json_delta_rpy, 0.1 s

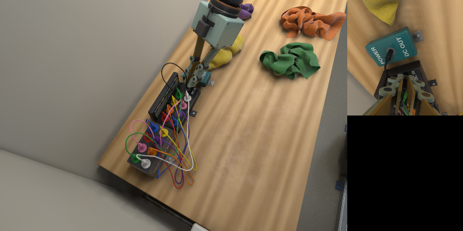R 1047 422 71, 25 43 -86, -87 49 -1, 10. Base. Camera 822 806 615, 34 -36 -87, -87 -47 -14

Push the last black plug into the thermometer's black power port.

{"arm": {"position": {"x": -0.2, "y": 0.1, "z": -4.8}, "grip": 0.00}}
